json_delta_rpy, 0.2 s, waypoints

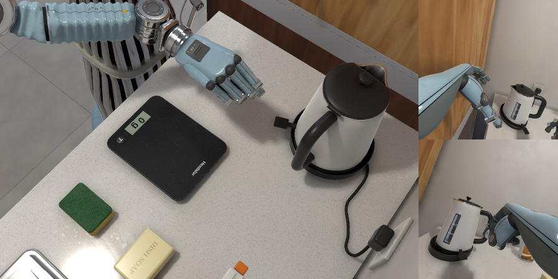R 556 -130 152, 56 25 -79, 83 -20 53, 0, tips 23 81 83, 19 90 128, 7 69 82, -10 63 72, -22 61 63. L 475 128 298, 39 -67 -63, -90 -42 -12, 108, tips 16 -23 126, 25 -155 127, 7 -155 127, -11 -156 122, -28 -156 103. Camera 789 -546 874, -29 35 -89, 78 63 -1

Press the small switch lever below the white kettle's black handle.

{"right": {"position": {"x": 18.1, "y": 15.2, "z": -23.1}, "rotation": {"roll": -6.6, "pitch": -1.8, "yaw": 4.4}, "thumb": {"thumb_x": 0.2, "thumb_y": 0.3, "thumb_z": -0.2}, "index": {"index_x": -0.1, "index_y": -0.1, "index_z": 0.0}, "middle": {"middle_x": -0.3, "middle_y": -0.4, "middle_z": 0.4}, "ring": {"ring_x": -0.1, "ring_y": 0.0, "ring_z": -0.2}, "little": {"little_x": 0.4, "little_y": -0.3, "little_z": -0.2}}, "left": {"position": {"x": 0.0, "y": 0.1, "z": -0.1}, "rotation": {"roll": -0.1, "pitch": 0.0, "yaw": -0.1}}}
